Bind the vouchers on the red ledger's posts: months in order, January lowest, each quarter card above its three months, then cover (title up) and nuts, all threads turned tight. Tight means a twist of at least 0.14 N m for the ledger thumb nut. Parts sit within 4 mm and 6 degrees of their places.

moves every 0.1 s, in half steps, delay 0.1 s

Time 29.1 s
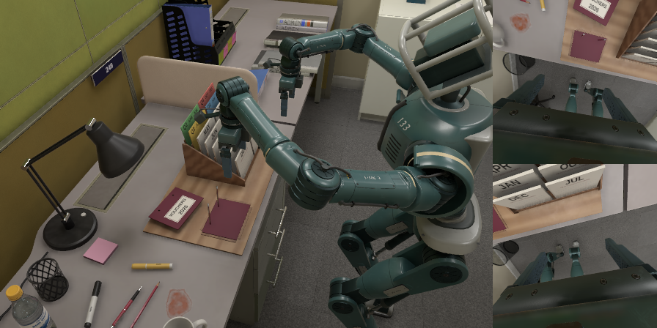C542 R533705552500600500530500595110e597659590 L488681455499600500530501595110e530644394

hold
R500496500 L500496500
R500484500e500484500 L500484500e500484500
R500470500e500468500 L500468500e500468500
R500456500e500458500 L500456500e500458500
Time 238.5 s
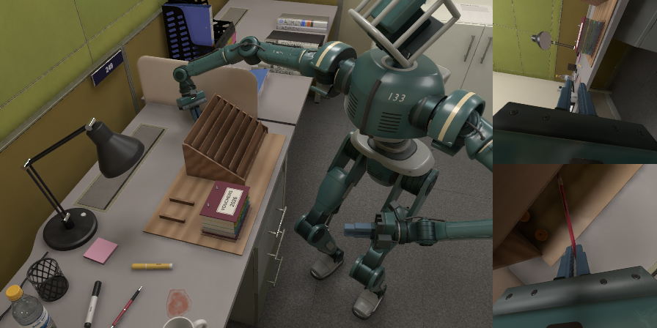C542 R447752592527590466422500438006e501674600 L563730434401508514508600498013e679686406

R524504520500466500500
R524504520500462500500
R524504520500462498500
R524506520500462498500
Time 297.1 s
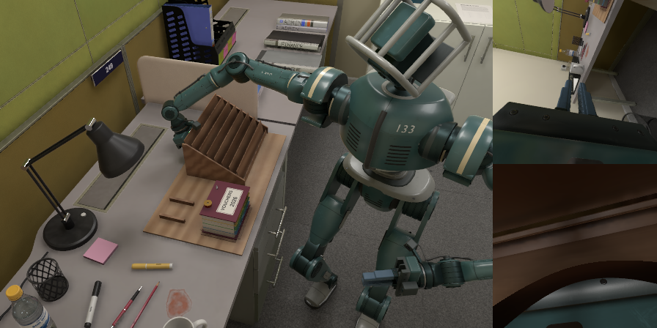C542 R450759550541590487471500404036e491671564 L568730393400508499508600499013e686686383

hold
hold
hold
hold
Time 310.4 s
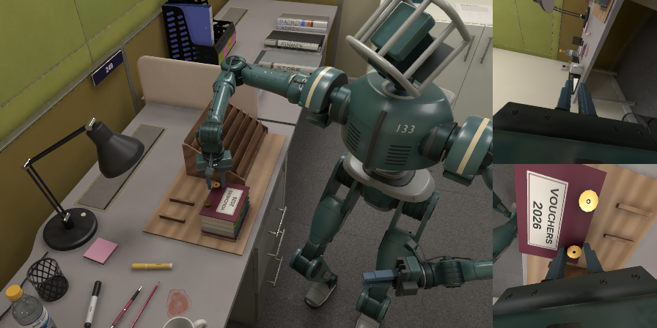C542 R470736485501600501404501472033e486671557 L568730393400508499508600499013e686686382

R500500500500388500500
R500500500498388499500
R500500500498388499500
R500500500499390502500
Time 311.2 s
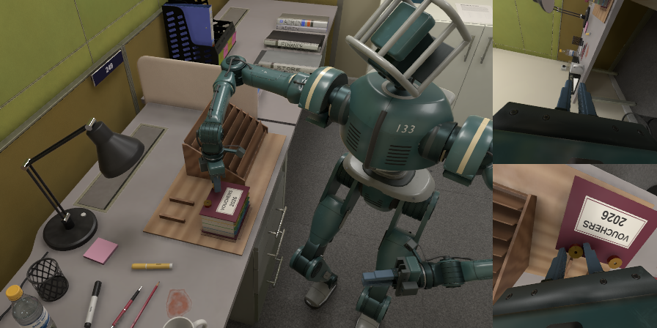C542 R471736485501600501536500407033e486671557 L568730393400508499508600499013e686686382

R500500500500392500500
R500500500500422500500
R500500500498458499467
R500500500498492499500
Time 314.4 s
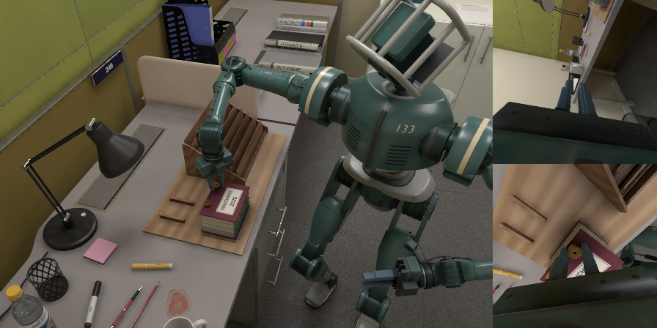C542 R471736485501600500588499547025e486671557 L568730393400508499508600499013e686686382

R499500502500546500500
R499500502500520500500
hold
hold
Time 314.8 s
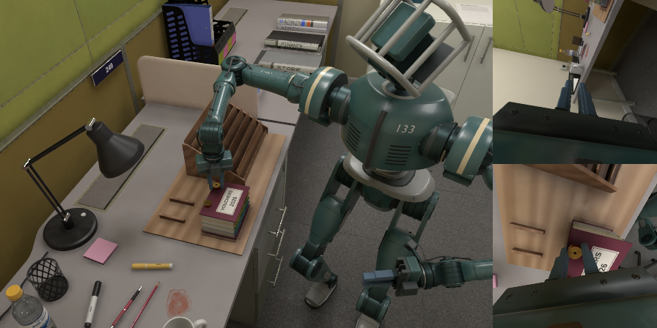C542 R471736485501600500598499519025e486671558 L568730393400508499508600499013e686686382

R499500502502488501510
R499500502502470501508
R499500502500436500500
R499500502500406500500
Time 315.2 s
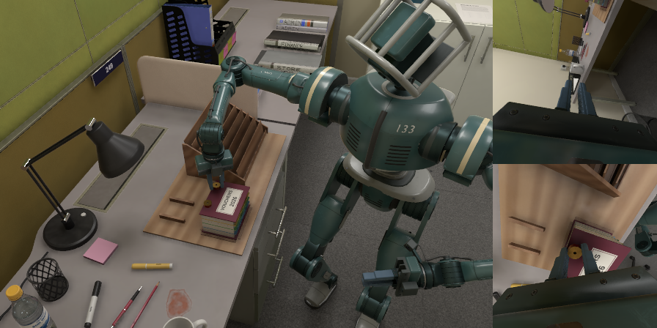C542 R471736485501600500594499533025e486671557 L568730393400508499508600499013e686686382

R499500502500390500500
R499500502500386500500
R500500500500386500500
R500502500500386500500
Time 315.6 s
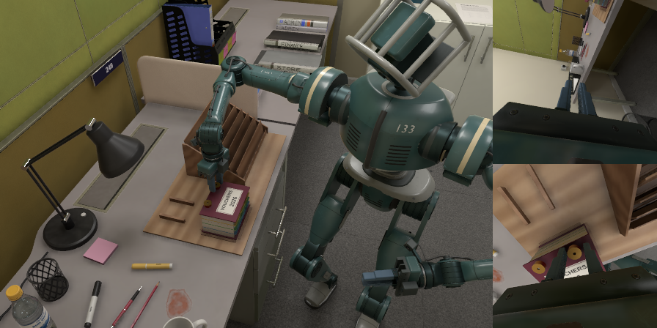C542 R471736485501600500542499591033e486671558 L568729393400508499508600499013e686686382

R501502498500386500500
R501500498500388500500
R500498500500388500500
R500500500498388499500
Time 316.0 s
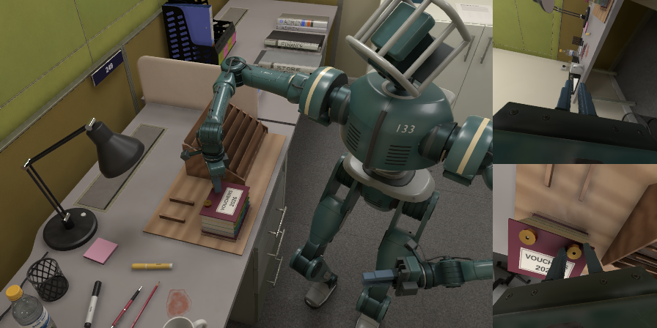C542 R471737485501600501461499592033e486671557 L568730393400508499508600499013e686686382

R500500500498388499500
R500500500499388502500
R500500500499388502500
R500500500500388500500
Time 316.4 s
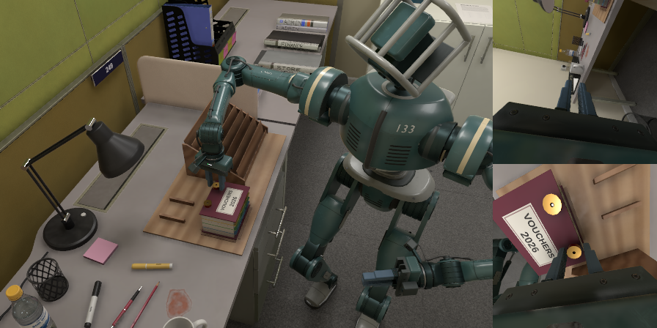C542 R471737485501600500406500533033e486671558 L568730393400508499508600499013e686686382

R500500500500388500500
R500500500500388500500
R500500500500388500500
R500500500500388500500
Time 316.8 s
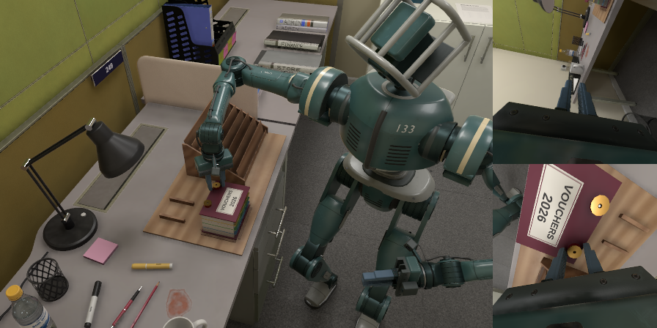C542 R471737485501600501412501453033e486671558 L568730393400508499508600499013e686686382

R500500500499388502500
R500500500499388502500
R500500500500388500500
R500500500500388500500
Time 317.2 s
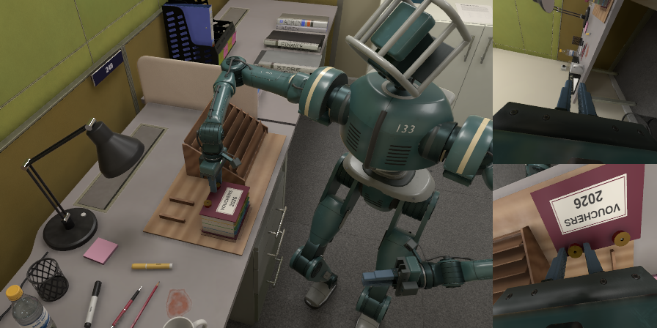C542 R471737485500600501475501403033e486671558 L568730393400508499508600499013e686686382

R500500500500388500500
R500500500500388500500
R500500500498388499500
R500500500498394499500
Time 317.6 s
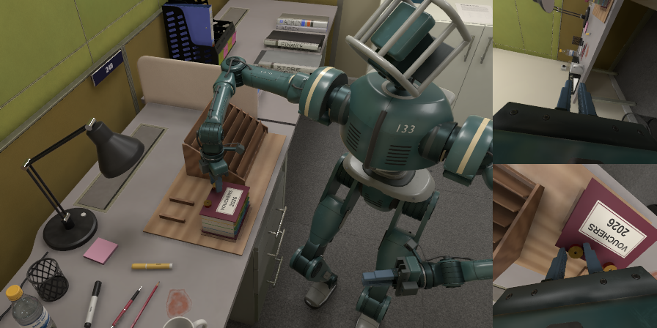C542 R471737485501600501555500417033e486671557 L568730393400508499508600499013e686686382

R500500500500424500500
R500500500500458500467
R500500500500492500500
R500500500500522500500
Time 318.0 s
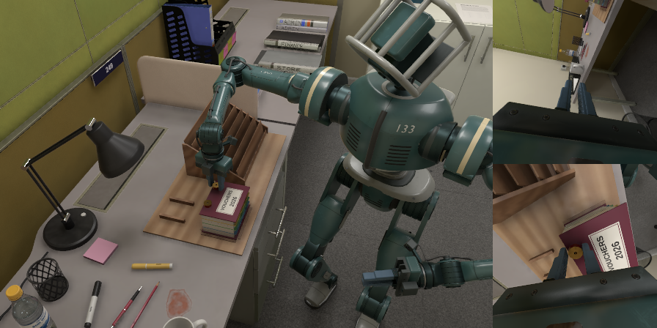C542 R471737485501600500587499451025e486671558 L568730393400508499508600499013e686686382

R497500501500562500500
R497500501500594500500
R497500501502610501500
R497500501502612501500
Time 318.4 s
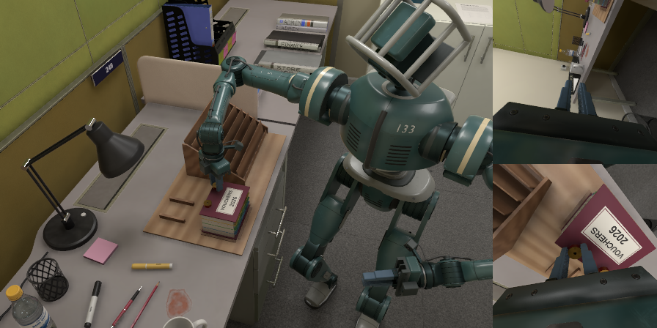C542 R471737485501600500553499415023e486671558 L568730393400508499508600499013e686686382

R497500501500616500500
R497500503502616501500
R497500503502614501500
R497500503502614501500
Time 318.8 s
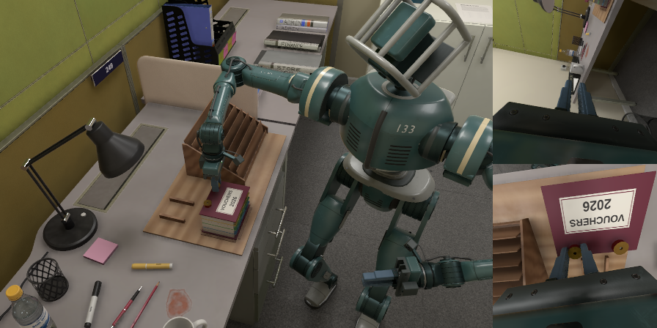C542 R471737485501600500473500404023e486671558 L568730393400508499508600499013e686686382

R497500503503614499500
R498500504501614498500
R498500504503616499500
R498500504503616499500
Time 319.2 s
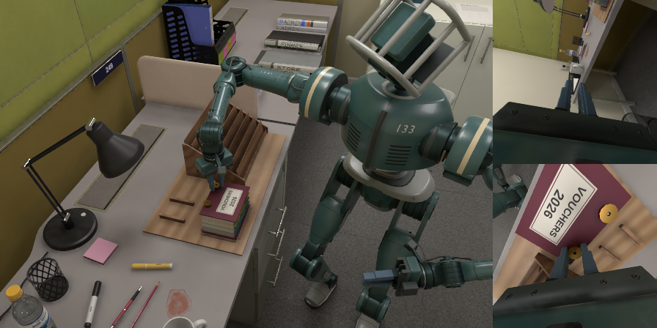C542 R471737485501600500411500455023e486671558 L568730393400508499508600499013e686686382

R498500504503614499500
R498500504503616499500
R500500504501614498500
R500500504501612498500
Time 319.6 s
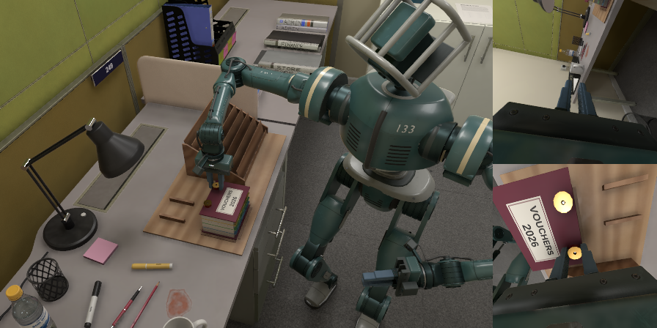C542 R471737485500600500407500536023e486672557 L568730393400508499508600499013e686686382

R500502504501614498500
R500502504501616498500
R500502504501614498500
R501502503501614498500
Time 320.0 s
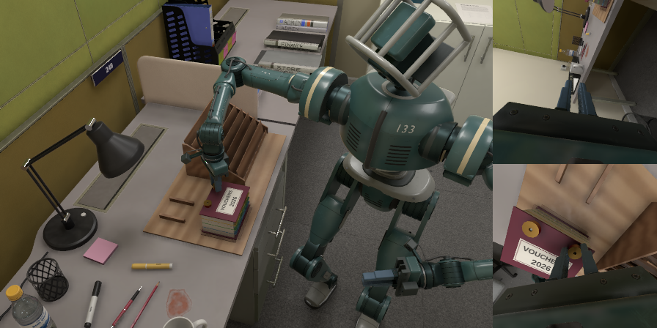C542 R470737485500600500463500593023e486672558 L568730393400508499508600499013e686686382

R501502503501614498500
R501502503501614498500
R501502503501614498500
R501502503501614498500
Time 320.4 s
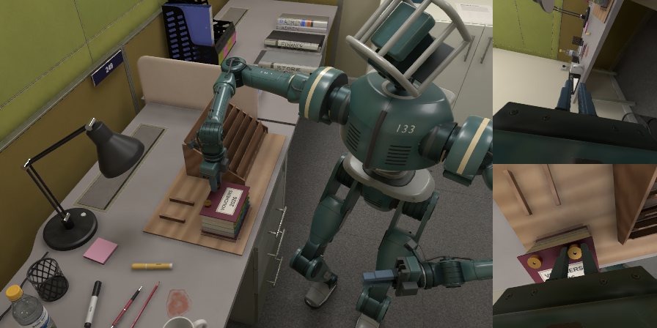C542 R471737485500600501544499590023e486672557 L568730393400508499508600499013e686686382

R501502503501612498500
R501502503501606498500
R499502502500578500500
R500502500500544500500
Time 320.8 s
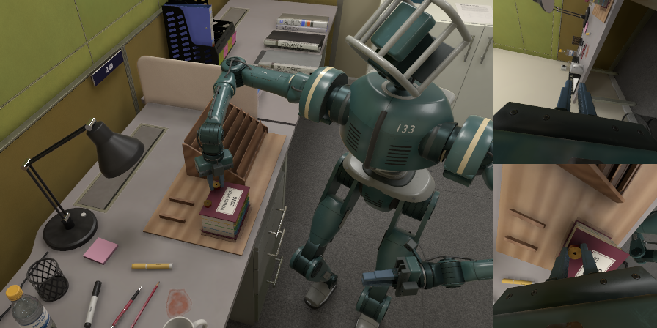C542 R471737485501600501595499532023e486672558 L568730393400508499508600499013e686686382

R500502500500520500500
hold
hold
R499502502500488500510
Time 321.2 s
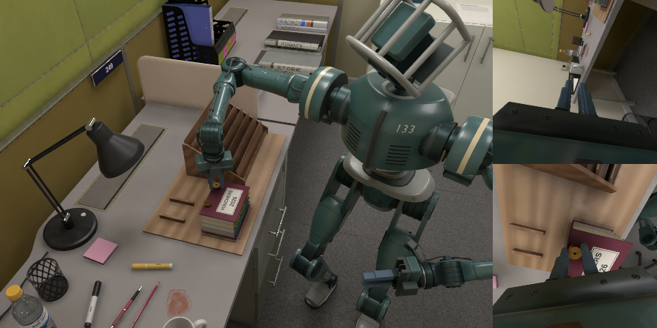C542 R471737485500600501598500519023e486672558 L568730393400508499508600499013e686686382

R499502502500470500500
R500500500500436500500
R501498498500406500500
R501500498498390499500
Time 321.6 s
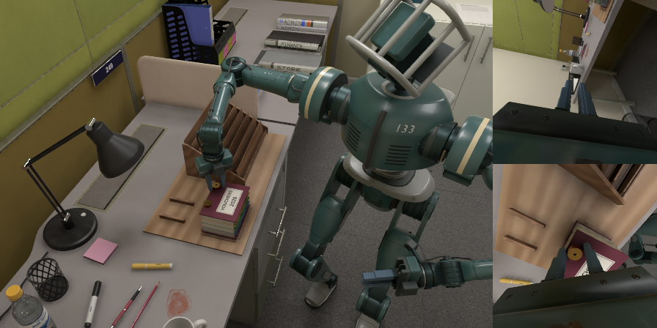C542 R471737485500600501587499550033e486672558 L568730393400508499508600499013e686686382

R500500500498388499500
R498498499500388500500
R500498500500388500500
R500500500500388500500
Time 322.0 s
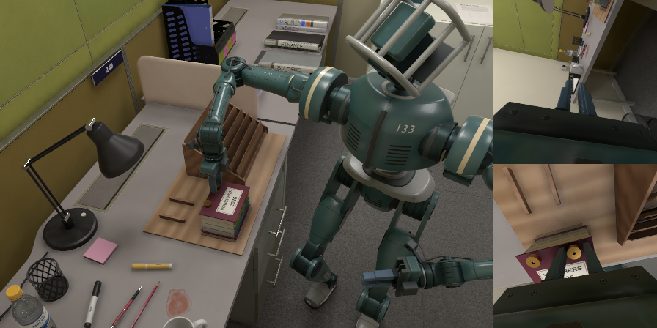C542 R471737485501600500522499598033e486672558 L568729393400508499508600499013e686686382

R500500500500388500500
R500500500500386500500
R500500500500388500500
R500500500499388502500
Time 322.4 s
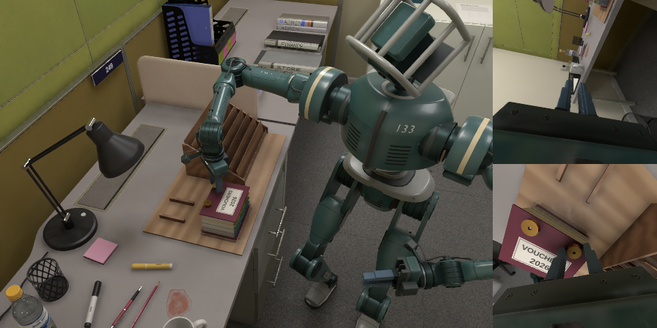C542 R471737485501600501443500582033e486672558 L568730393400508499508600499013e686686382

R500500500500388500500
R500500500500388500500
R500500500500388500500
R500500500500388500500
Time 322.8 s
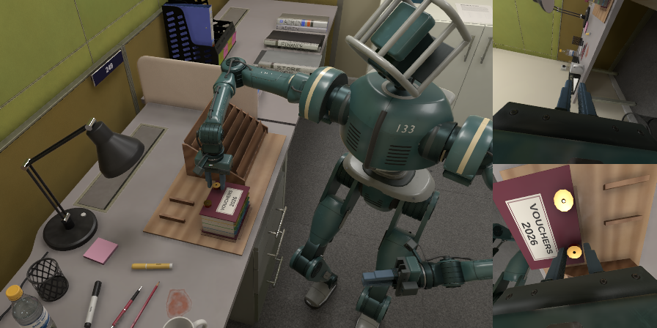C542 R471737485501600501401501513033e486672557 L568730393400508499508600499013e686686382

R500500500500388500500
R500500500498388499500
R500500500498388499500
R500500500499388502500
